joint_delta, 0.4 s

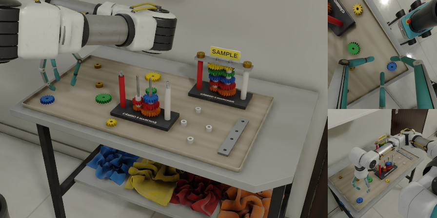R joints 78 22 -88 126 75 -96 -18, 419 47 87, 0 -1 -100, -51 86 -1, 57, tips 0 -35 199, 30 18 199, -30 17 199. Torso joints 290. Base. Camera -379 -822 739, 71 43 -55, 52 -85 0

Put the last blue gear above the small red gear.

R466419462441446518534499t500500500i500500500m500500500 B500500500
